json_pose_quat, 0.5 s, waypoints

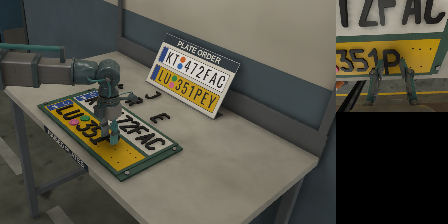R 534 -366 38, 0 0 -100, 0 -100 0, 39. Camera -6 -1157 710, 61 60 -51, 73 -68 7
{"arm": {"position": [0.534, -0.366, 0.038], "rotation": [0.002, 1.000, 0.001, -0.001], "gripper": 0.039}}

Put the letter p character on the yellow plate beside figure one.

{"arm": {"position": [0.532, -0.367, 0.032], "rotation": [0.002, 1.000, 0.000, 0.000], "gripper": 0.001}}
